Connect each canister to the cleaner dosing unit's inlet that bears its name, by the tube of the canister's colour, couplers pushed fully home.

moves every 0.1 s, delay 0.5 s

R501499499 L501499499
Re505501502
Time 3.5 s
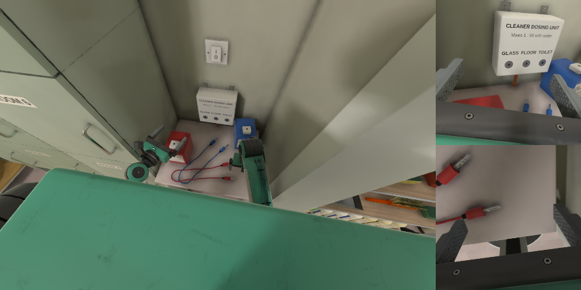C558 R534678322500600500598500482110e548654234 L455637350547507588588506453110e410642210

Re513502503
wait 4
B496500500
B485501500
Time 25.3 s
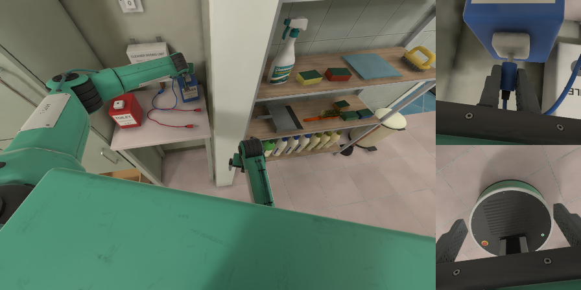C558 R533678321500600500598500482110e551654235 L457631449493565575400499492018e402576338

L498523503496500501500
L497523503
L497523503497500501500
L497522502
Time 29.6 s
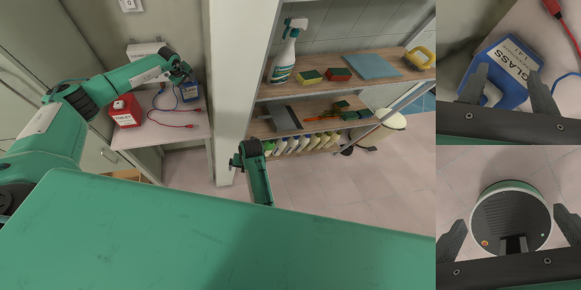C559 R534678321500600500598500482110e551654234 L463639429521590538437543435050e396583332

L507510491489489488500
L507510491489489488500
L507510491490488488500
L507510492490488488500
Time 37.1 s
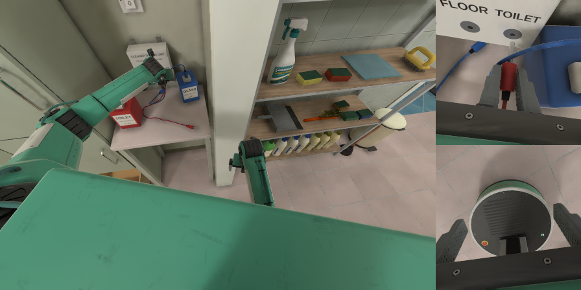C559 R534678321500600500598500482110e551654234 L429638440490572568599500515019e389595322

L499500509
L498500507
L498500504
L498500504501499501500
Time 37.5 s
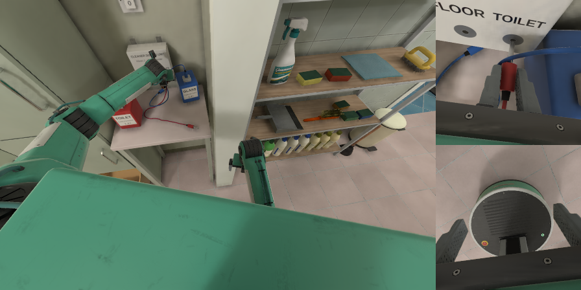C559 R534678321500600500598500482110e551654234 L429641444489572568599500516019e392596324

L499500504501499501500
L499500503
hold
hold
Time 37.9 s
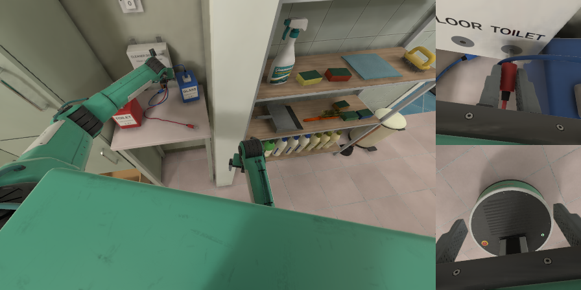C558 R534678321500600500598500482110e551654234 L428641448489573568599500516019e394595326

L498500504
L498501507
L497501511
L496502515
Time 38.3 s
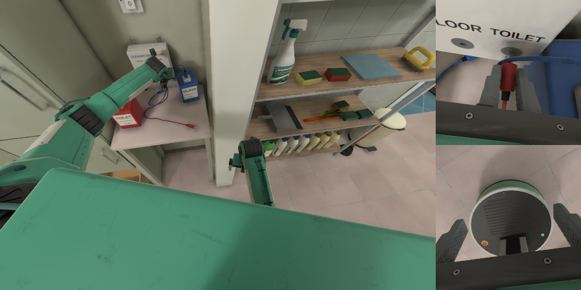C558 R533678321500600500598500482110e551654235 L428641449489572568599500516019e394595327

L495502518502499500500
L494503520
L494503520503499501500
L495503515
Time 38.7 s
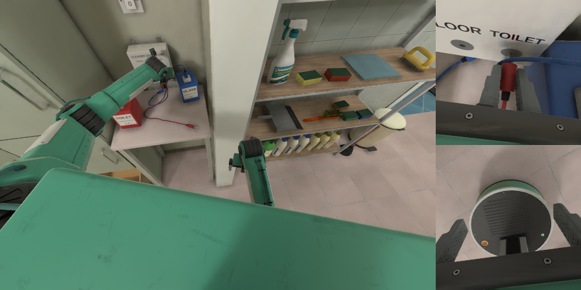C558 R533678322500600500598500482110e551654236 L428641450489573568599500516019e396595329

L494502515
L494502515502501500500
L494502515501501500500
hold
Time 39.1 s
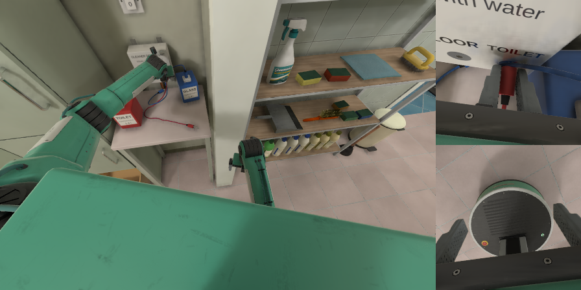C558 R533678322500600500598500482110e551654236 L427641454488573567598500517019e399595332

hold
L495502513
L496501511502500500500
L498500506
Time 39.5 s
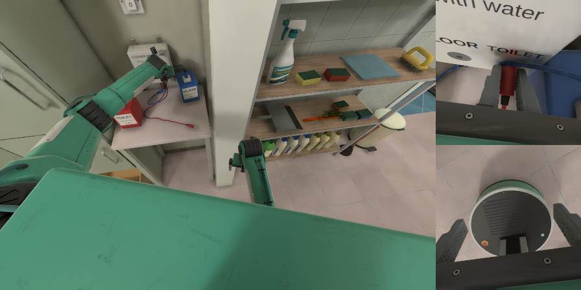C558 R533678323500600500598500482110e550654237 L427641455489574567599500517019e400594333

L500499501501500500500
L501499498
L502499497
L502498497
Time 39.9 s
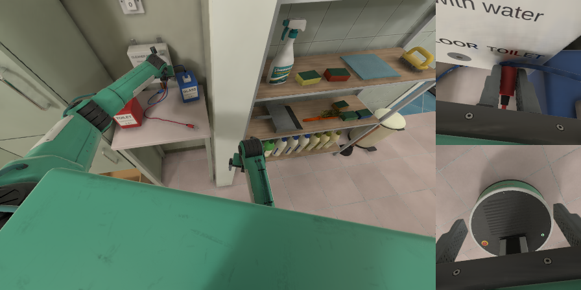C558 R533678322500600500598500482110e551654237 L427641454489574567599500517019e399594332

hold
hold
L501499498500500500510
L501499499500500500509
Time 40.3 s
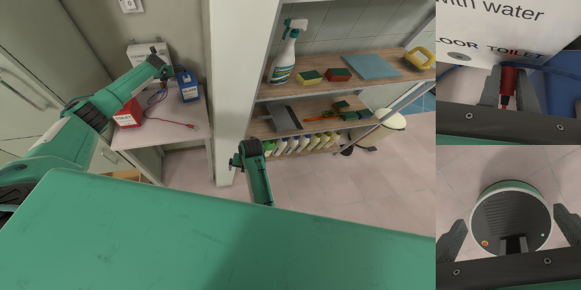C559 R534678321500600499598500482110e551654234 L427641452488573567599500517019e398594329

L501499496
L502498493
L501499493
hold
hold
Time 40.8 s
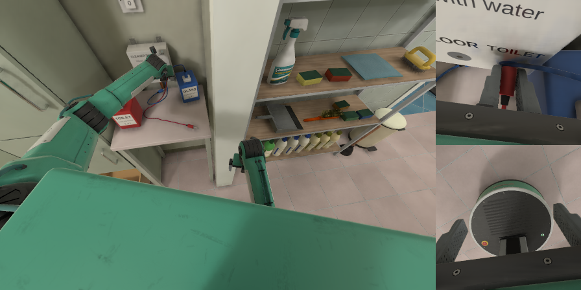C559 R534678321500600500598500482110e551654234 L427641452488573567599500517029e398594329

L501498499500500500473
hold
hold
L501498499
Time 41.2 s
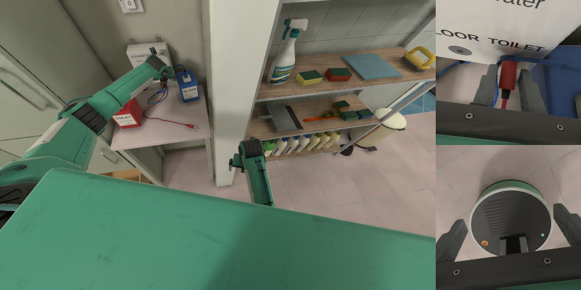C559 R534678321500600500598500482110e551654234 L428641450488573567599500517028e397595328

hold
L501498498
L501498496
L502498492
